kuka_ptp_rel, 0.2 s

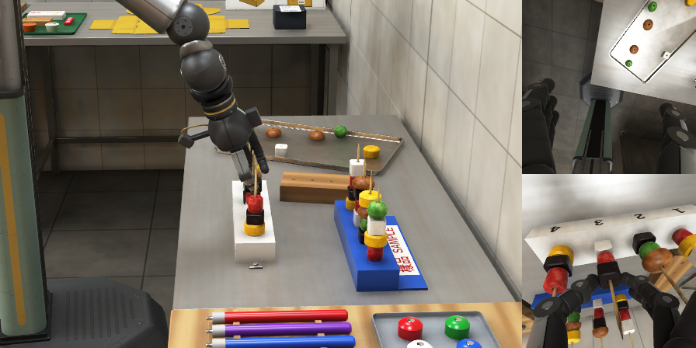R joints 86 96 -118 76 -37 18 -3, 383 -711 118, 38 8 -92, 14 98 14, 25, tips 0 -21 144, 23 103 128, 0 21 147, -23 33 147. L joints 127 1 -110 92 -70 36 -89, 483 -55 404, 0 0 -100, 0 -100 0, 126, tips 0 76 145, 23 -74 147, 0 -74 147, -23 -74 147. Torso joints 849. Base. Camera 111 -2166 717, 18 91 -37, 98 -19 0

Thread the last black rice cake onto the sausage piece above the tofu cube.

R: PTP_REL {A1 -0.07, A2 -0.22, A3 -0.15, A4 -0.22, A5 0.22, A6 0.13, A7 0.11}
R: GRIP(9.7)
L: PTP_REL {A1 -0.01, A2 -0.04, A3 -0.03, A4 -0.08, A5 0.00, A6 0.02, A7 -0.04}
